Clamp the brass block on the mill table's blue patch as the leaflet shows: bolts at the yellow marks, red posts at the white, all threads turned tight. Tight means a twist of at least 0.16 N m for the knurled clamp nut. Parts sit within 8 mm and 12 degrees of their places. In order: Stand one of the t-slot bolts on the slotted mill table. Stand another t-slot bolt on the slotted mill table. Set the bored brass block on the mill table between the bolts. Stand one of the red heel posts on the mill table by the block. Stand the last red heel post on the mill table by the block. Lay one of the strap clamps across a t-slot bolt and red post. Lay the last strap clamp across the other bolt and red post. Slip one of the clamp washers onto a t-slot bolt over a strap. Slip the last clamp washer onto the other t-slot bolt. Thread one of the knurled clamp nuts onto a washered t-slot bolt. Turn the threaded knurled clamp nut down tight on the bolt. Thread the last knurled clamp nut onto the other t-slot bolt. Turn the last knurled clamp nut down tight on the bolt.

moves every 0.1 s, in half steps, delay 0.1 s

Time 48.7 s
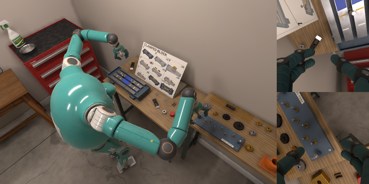C551 R566728380532594492407530480071t500455646i512543647m488544646e514686322 L444714519513595530411524462030t500524645i512477646m488477646e367664529

R506520599513536508500 L510490525498466480500
R508518597511536509500 L509490526498466480500
R508520597511536509500 L509490526498468480500
R506520599510536507500 L509490526497468478500
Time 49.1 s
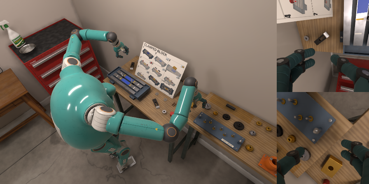C551 R567732401523597493403523509071t500455646i512543647m488544646e517691345 L446712524519593532428536441030t500524645i512477646m488477646e364663528

R505522594509536509500 L509490526497468478500
R508526590509538509500 L509490526495466479500
R509536582509538509500 L509490526495468479500
R507542569506534508500 L509492526495468479500e486492498
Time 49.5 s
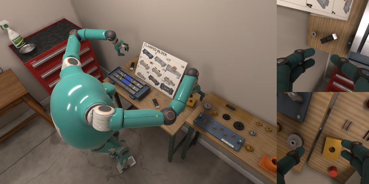C551 R568738421514599494408515537071t500455646i512543647m488544646e516690368 L448710530526590535451543424030t500524645i512477646m488477646e361663528

R504540544503526505500 L509490526494468477500
R502532520504518502500 L509490526494468477500
R502520503 L509492526494470477500
R502508499500502500500 L510490525493470476500
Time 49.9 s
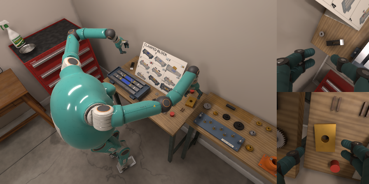C551 R569746429509599494416510553071t500455646i512543647m488544646e513689378 L450708536532587537477545414030t500524645i512477646m488477646e358662528

R502500499 L509488526493470476500
L510490527491470477500
L510492527491470477500
L509490526491470477500
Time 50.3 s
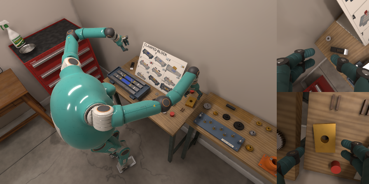C551 R569746429509599494416511553071t500455646i512543647m488544646e513689379 L452705541538584540505541409030t500524645i512477646m488477646e356663527

L509488526490470475500
L509490526490472475500
L509490526488472476500
L509492526488472476500
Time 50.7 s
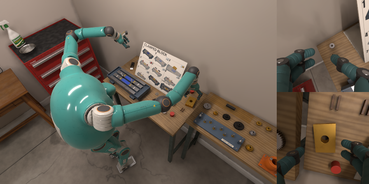C551 R569746429509599494416511553071t500455646i512543647m488544646e513689379 L455703547544580542531530410030t500524645i512477646m488477646e355664527

L510496525487472475500
L509502523487472475500
L508512521487472475500
L506520518488474476500
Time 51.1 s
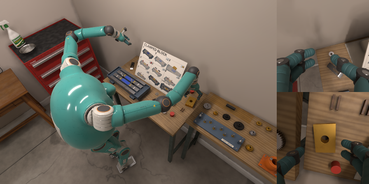C551 R569746429509599494416511553071t500455646i512543647m488544646e513689379 L457703552549576544554513417030t500524645i512477646m488477646e354666527

L503526510491480480500e492508499
L501526504492488486500
L501516502497494492500
hold
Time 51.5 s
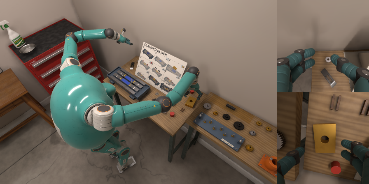C551 R569746429509599494416511553071t500455646i512543647m488544646e513690378 L457708554552572545565500424030t500524645i512477646m488477646e352667527

L500500500500500500500
hold
hold
R497514500 L500500500
R495526496
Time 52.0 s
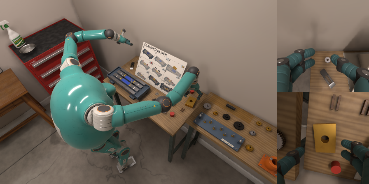C551 R569747429509599494416511553071t500455646i512543647m488544646e513690378 L457708554553572545566500425030t500524645i512477646m488477646e352667527

R494540495
R497546495
R498546497
R500538497
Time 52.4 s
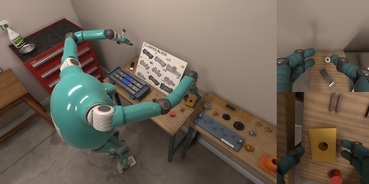C551 R568756428509599494416511553071t500455646i512543647m488544646e512694378 L457708554553572545566500424030t500524645i512477646m488477646e352668527

R502528499
R502518499
R502508499
hold
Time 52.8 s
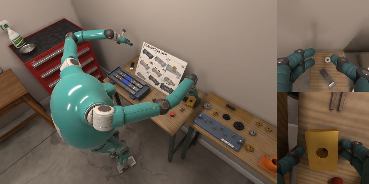C551 R568760428509599494416510553071t500455646i512544647m488544646e511696379 L457708554553572545566500424030t500524645i512477646m488477646e352668527

hold
Rt500508500i500492500m500491500
R500502500t500512500i500488500m500488500
Rt500512500m500488500
Rt500503500i500497500m500499500
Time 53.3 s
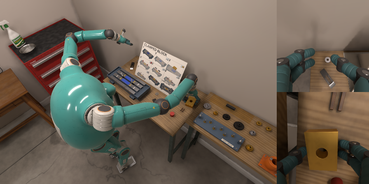C551 R568761428509599494416510553054t500464646i512535647m488534647e511696379 L457708554553572545566500424030t500524645i512477646m488477646e352668527

Rt500509498i500495499m500494499
Rt500523493i500485496m500483496
Rt500534487i500475493m500473492
Rt500534487i500475493
Rt500536487i500472493m500471492
Rt500535487
hold
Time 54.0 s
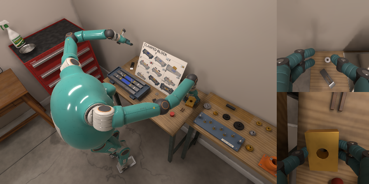C551 R568761428508599494416510553050t500466645i512533646m488533646e511696379 L458708554553572545566500424030t500524645i512477646m488477646e352668527

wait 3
R497484502500498500500
R490464503500494500500
R466440511502484499500
R436422516500474500500
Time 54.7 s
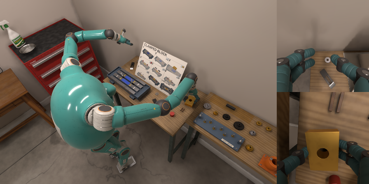C551 R565755429509600495413510548050t500467645i512534647m488534646e512696375 L458708554553572545566500424030t500524645i512477646m488477646e352667527

R412428521501468502500
R406442523501468502500
R398454526500470503500
R398454528500472503500e506488488
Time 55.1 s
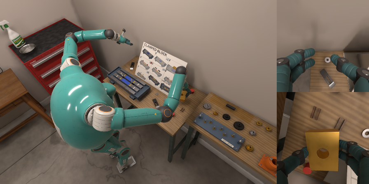C551 R546742433509600497404510527050t500467645i512534647m488534647e513699368 L458708554553572545566500424030t500524645i512477646m488477646e352667527

R394458531500472503500e514466492
R397460531501474502500e516452501
R396464537501474502500e513444515
R400466542501474502500e508442529
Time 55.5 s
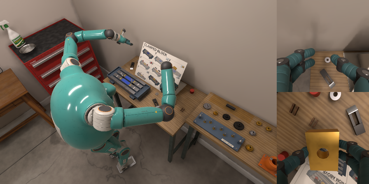C551 R524735440509600499401509508050t500467645i512534647m488534647e516690368 L458707554553572546566500424030t500524645i512477646m488477646e352667527

R399470547500474503500e500456544
R401470551500476503500e494458553
R402472552501476502500e487466561
R403472554501476502500i500471491m500470491e477478565
